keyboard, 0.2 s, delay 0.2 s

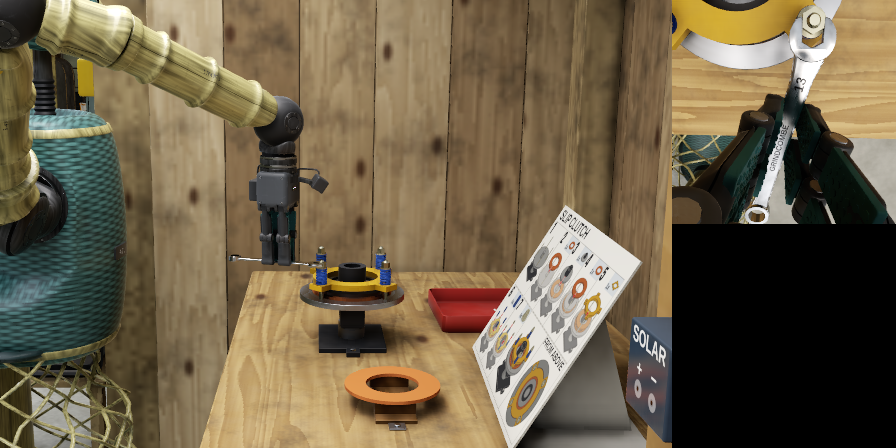R -97 339 1482, 0 100 0, -24 0 -97, 13. Base. Camera 512, 0 19 98, 100 -1 0

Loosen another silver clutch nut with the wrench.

> d1 x13
